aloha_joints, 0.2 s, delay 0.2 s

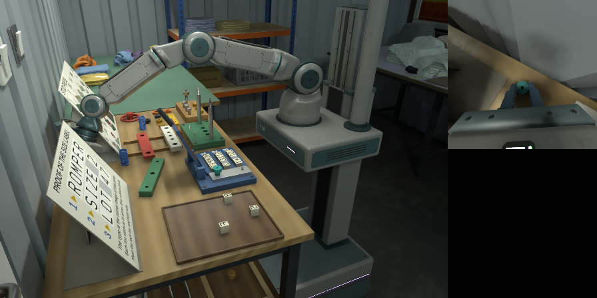R joints 10 67 11 54 16 35 -51, 840 1 27, 44 27 -85, 52 -85 0, 26. Torso joints 479. Base. Camera 760 981 569, -34 -82 -46, -92 39 -1
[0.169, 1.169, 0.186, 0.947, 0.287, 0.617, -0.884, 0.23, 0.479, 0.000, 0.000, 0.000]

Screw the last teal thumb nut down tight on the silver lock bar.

[0.176, 1.153, 0.194, 0.968, 0.282, 0.614, -0.904, 0.00, 0.479, 0.000, 0.000, 0.000]
